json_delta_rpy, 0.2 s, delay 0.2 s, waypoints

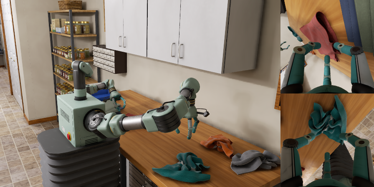R 421 -407 210, 0 0 -100, -100 0 0, 74, tips 0 -45 146, 39 22 146, -39 22 147. L 506 447 72, 1 -74 -67, 0 67 -74, 41, tips 0 29 147, 24 -14 146, -24 -14 146. Base. Camera -442 -1302 765, 52 81 -28, 84 -54 1

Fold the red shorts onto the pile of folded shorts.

{"right": {"position": {"x": 0.0, "y": -0.5, "z": -0.3}, "rotation": {"roll": 0.1, "pitch": 0.0, "yaw": 0.0}, "thumb": {"thumb_x": 0.0, "thumb_y": 0.0, "thumb_z": -0.4}, "index": {"index_x": 0.2, "index_y": 0.0, "index_z": 0.0}, "middle": {"middle_x": -0.2, "middle_y": 0.0, "middle_z": -0.1}}, "left": {"position": {"x": -2.2, "y": 5.3, "z": 9.0}, "rotation": {"roll": 3.8, "pitch": 0.0, "yaw": 0.0}, "thumb": {"thumb_x": 0.0, "thumb_y": -0.1, "thumb_z": -0.4}, "index": {"index_x": 0.7, "index_y": -0.2, "index_z": 0.1}, "middle": {"middle_x": -0.5, "middle_y": -0.4, "middle_z": 0.1}}, "base": {"forward": 0.0, "left": -0.3, "turn_left": 0.0}}
